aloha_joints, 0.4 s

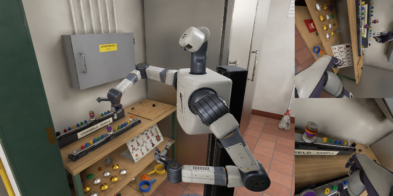R joints 98 52 -114 107 -115 101 -40, 513 -346 117, 0 0 -100, 11 -99 0, 32, tips 16 14 110, 16 78 109, 7 44 75, -10 40 66, -22 39 59. L joints -36 7 -14 123 77 -64 45, 216 -46 53, -29 -92 26, -64 38 66, 96, tips 15 12 123, 21 -106 124, 4 -106 125, -13 -107 122, -28 -104 102. Torso joints 688. Base. Camera 329 808 662, -4 -94 -34, -100 6 -4
[-0.624, 0.130, -0.252, 2.140, 1.340, -1.123, 0.793, 1.00, 0.015, 0.012, 0.123, 0.021, -0.106, 0.124, 0.004, -0.106, 0.125, -0.013, -0.107, 0.122, -0.028, -0.104, 0.102, 1.705, 0.900, -1.981, 1.873, -2.000, 1.755, -0.695, 0.33, 0.016, 0.014, 0.110, 0.016, 0.078, 0.109, 0.007, 0.044, 0.075, -0.010, 0.040, 0.066, -0.022, 0.039, 0.059, 0.688, 0.000, 0.000, 0.000]

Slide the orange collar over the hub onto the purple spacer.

[-0.622, 0.129, -0.252, 2.125, 1.345, -1.121, 0.780, 1.00, 0.015, 0.012, 0.123, 0.021, -0.106, 0.124, 0.004, -0.106, 0.125, -0.013, -0.107, 0.122, -0.028, -0.104, 0.102, 1.698, 1.181, -2.064, 1.958, -2.164, 1.640, -0.821, 0.30, 0.016, 0.017, 0.108, 0.016, 0.077, 0.108, 0.007, 0.044, 0.073, -0.010, 0.040, 0.066, -0.021, 0.039, 0.059, 0.693, 0.000, 0.000, 0.000]
